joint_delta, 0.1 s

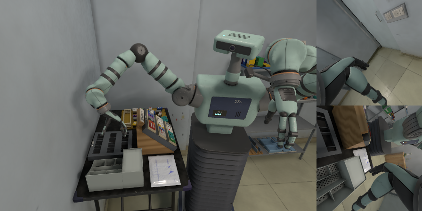R joints 17 139 -58 97 -29 85 -20, 288 -547 256, 45 -3 -89, -39 89 -23, 81, tips 13 -10 103, 18 89 104, 3 90 105. L joints 135 40 -83 74 127 -105 97, 534 -6 502, 0 0 -100, -100 0 0, 81, tips 13 10 103, 18 -89 104, 3 -90 105. Torso joints 222. Base. Camera 956 -258 783, -88 -10 -47, -12 99 1

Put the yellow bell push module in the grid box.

R454502494478363629459500t500500500i500500500m500500500 L499500500501499501500500 T501 B500500500
